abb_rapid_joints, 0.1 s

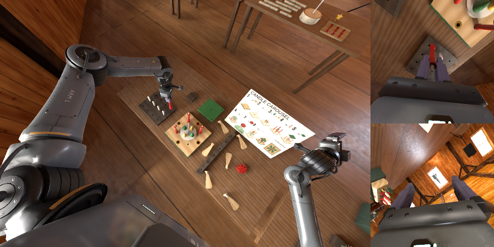R joints 18 42 -30 100 51 -60 54, 620 -486 397, 73 -61 -31, 68 56 48, 94. L joints 88 39 -123 71 -57 9 -132, 553 356 192, 0 0 -100, -98 -22 0, 19. Torso joints 570. Base. Head 30 69. Camera 208 28 917, 31 18 -93, 50 -87 0
T_ROB_R: MoveAbsJ [18.5,42.1,-29.8,100.3,50.8,-60.3,53.9], vmax, fine, tool0;
T_ROB_R: g_MoveTo 94.0;
T_ROB_L: MoveAbsJ [87.8,38.8,-122.6,71.0,-57.0,8.6,-132.2], vmax, fine, tool0;
T_ROB_L: g_MoveTo 18.6;
Set_torso [570.2];
Set_base [0.0,0.0,0.0];
Set_head [30.0,68.8];

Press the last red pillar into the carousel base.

T_ROB_R: MoveAbsJ [18.5,42.1,-29.8,100.3,50.8,-60.4,53.9], vmax, fine, tool0;
T_ROB_L: MoveAbsJ [90.5,40.6,-121.3,82.3,-59.2,4.0,-128.8], vmax, fine, tool0;
T_ROB_L: g_MoveTo 0.0;
